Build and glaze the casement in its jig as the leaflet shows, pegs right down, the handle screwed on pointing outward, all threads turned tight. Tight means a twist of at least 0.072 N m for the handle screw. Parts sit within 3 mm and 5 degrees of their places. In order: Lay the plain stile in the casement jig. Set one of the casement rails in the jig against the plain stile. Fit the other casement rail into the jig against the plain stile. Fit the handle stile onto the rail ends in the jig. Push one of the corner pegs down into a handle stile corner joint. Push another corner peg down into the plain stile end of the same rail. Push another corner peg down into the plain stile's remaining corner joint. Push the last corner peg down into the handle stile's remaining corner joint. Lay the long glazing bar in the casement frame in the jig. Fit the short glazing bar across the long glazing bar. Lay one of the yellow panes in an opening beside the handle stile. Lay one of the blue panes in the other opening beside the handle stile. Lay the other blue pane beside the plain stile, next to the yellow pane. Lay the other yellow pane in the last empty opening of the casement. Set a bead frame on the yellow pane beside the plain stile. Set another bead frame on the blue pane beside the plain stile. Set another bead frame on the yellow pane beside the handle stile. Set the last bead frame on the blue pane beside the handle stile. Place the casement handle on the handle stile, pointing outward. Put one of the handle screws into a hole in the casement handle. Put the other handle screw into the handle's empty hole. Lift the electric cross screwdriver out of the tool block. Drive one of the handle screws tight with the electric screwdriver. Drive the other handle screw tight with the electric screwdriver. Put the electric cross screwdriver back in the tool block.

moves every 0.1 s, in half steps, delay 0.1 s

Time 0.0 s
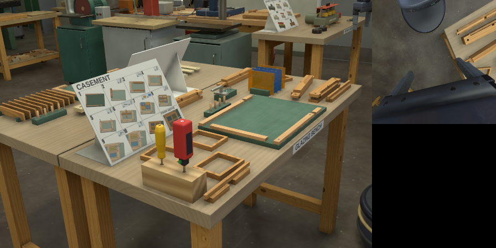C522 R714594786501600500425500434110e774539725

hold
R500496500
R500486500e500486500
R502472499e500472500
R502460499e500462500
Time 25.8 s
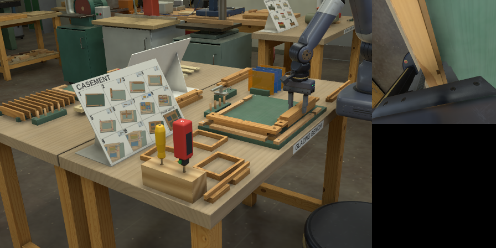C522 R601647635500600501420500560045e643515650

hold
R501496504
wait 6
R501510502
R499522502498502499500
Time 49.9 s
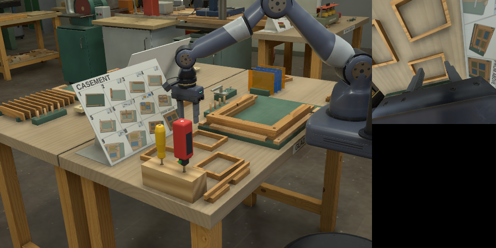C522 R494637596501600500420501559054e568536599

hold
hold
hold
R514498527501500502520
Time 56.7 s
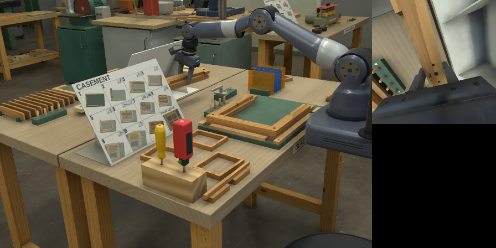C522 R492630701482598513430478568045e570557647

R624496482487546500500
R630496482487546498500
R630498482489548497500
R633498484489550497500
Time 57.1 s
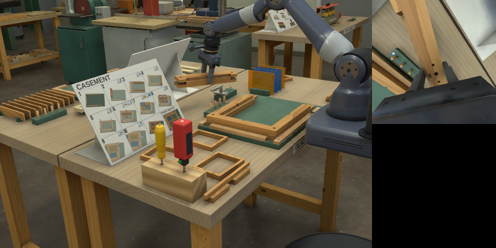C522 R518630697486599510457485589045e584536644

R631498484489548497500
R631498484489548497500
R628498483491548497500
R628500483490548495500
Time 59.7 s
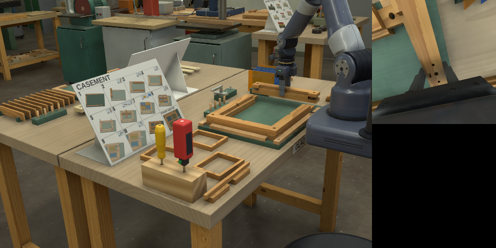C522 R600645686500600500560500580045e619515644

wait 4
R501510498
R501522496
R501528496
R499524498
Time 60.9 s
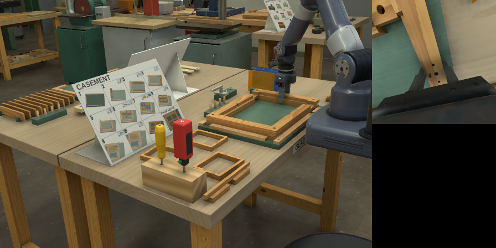C522 R599653686500600500560500580044e617519649

R493500490
R495500491
R498500494
R499500496
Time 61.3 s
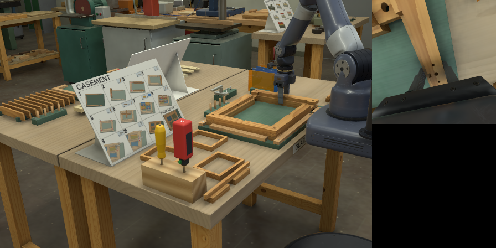C522 R598653684500600500560500580045e616519648

hold
hold
R492500488
R485500477
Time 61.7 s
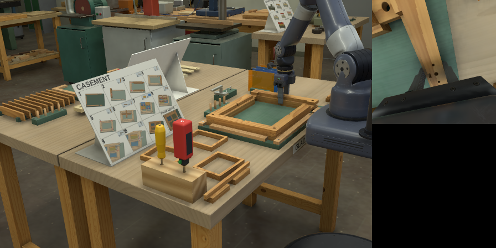C522 R598653684500600500560500580045e616519648

R481500472
R481500472
R483500478
R489500483
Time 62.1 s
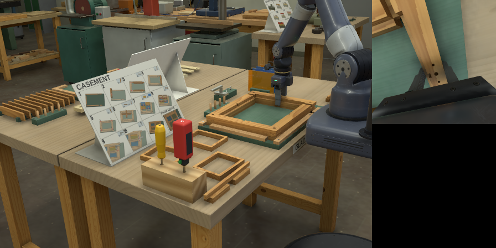C522 R594653678500600500560500580045e613518645

R492500486
R493500490
hold
hold
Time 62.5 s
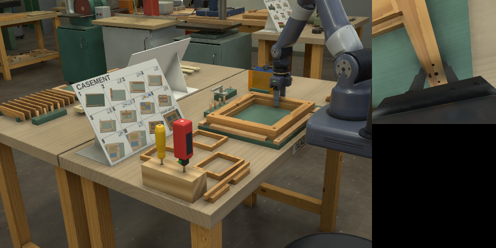C522 R592653676500600500560500580045e612518644

R499500498500500500510
R500500500500500500509
hold
hold
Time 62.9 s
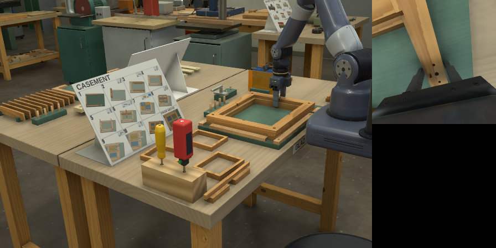C522 R592653676500600500560500580054e612518644

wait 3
R502476499
R502454499
R494450502500498500500
R480456504500494500468
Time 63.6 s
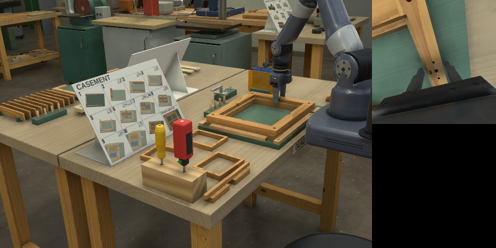C522 R592648676500600500560500580054e614515641

R452466508500488500500
R425474514500480500500
R400484521498474501500
R386494523498472501500
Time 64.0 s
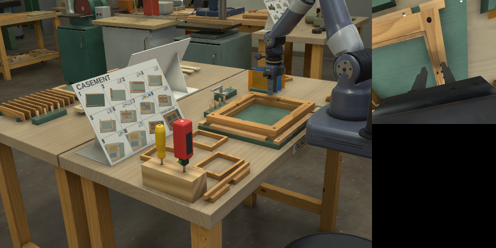C522 R582640678500600500553500585032e612514637

R384500524500470500500
R383500522500470500500
R392500521500472500500
R399500519501474502500
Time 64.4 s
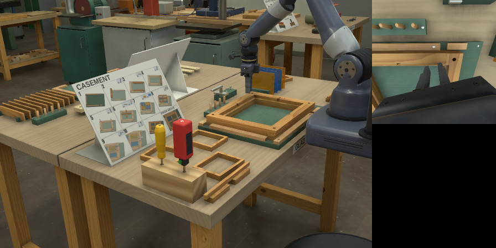C522 R557640683501600500533500595022e599521640

R417500516501478502500
R433498513501482502500
R455498509500488500500
R473498506500492500500
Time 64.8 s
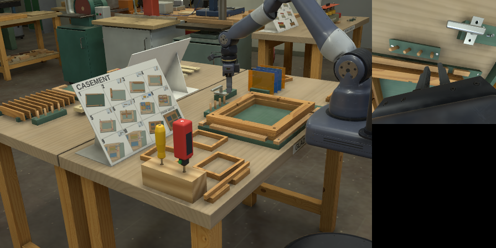C522 R537640687501600500516500599022e589530643

R488498501
R498498501
hold
R502500499
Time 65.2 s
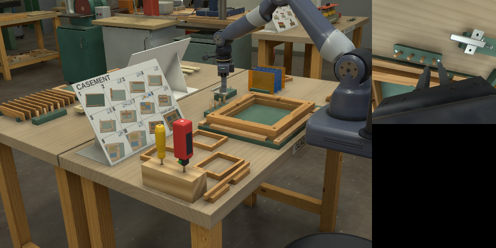C522 R533640688501600500512500599022e587532644

hold
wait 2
R504498499
hold
hold
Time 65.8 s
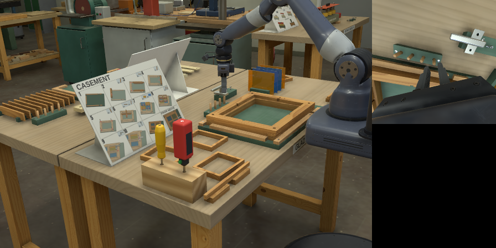C522 R534640688501600500512500599022e587532644

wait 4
R502518499
R502538499
R502540499
R502528499501500502500
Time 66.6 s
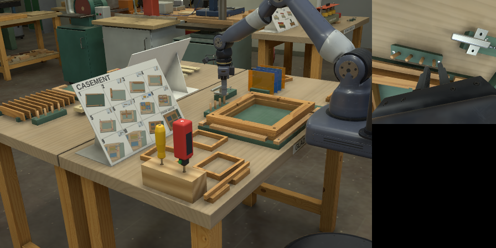C522 R534644688501600500512500599022e586534645

R502514499
hold
hold
R502498499500500500478
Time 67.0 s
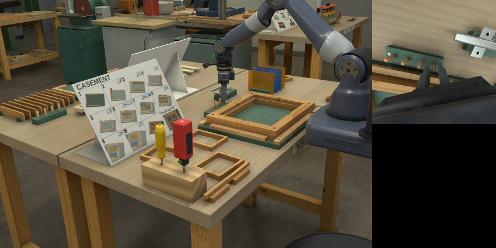C522 R534648688500600500512500599022e584536646

hold
hold
hold
hold
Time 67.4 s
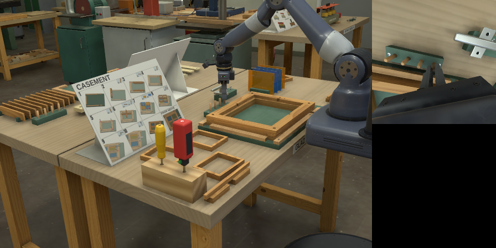C522 R534648688501600500512500599008e584536646

hold
R502478499
R504456501
R513436502
R524432505
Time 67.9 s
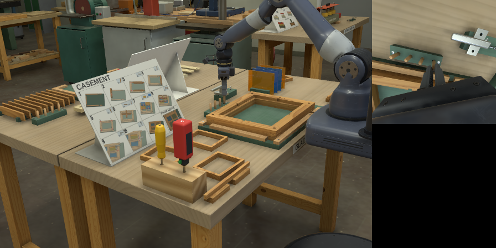C522 R534642688500600500512500599008e586534645

R543436510
R561450515
R586470523
R601492524
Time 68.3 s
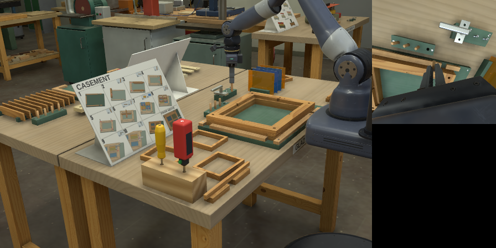C522 R544630691500600500512500599008e594525642

R595506524
R577514519500500500500
R553516511
R533516507
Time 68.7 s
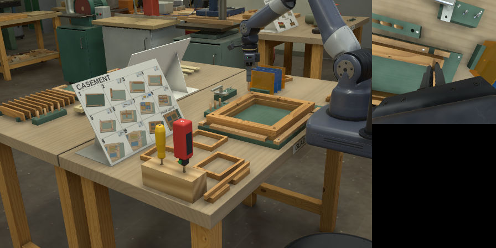C522 R563632696500600500513501599008e604520643

R516508504
hold
hold
hold
hold
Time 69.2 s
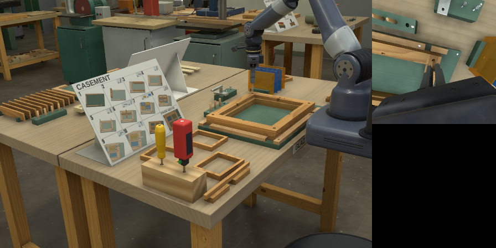C522 R566633696500600500512500599008e606520644

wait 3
R501508498
R501516498501500498500
R501516498
R500512500500500500500
R502506499
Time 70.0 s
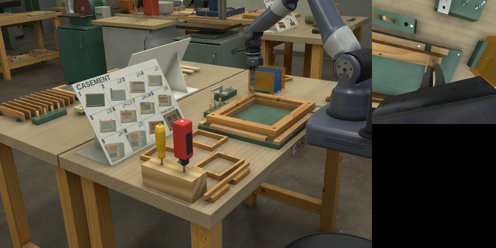C522 R566636696501600500512500599008e605522645

hold
hold
hold
R500510500
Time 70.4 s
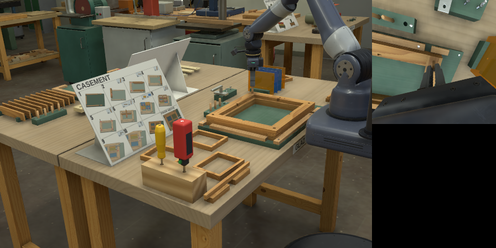C522 R566637696501600500512500599008e604522645

R500524500
R502530499
R502528499
R502522499
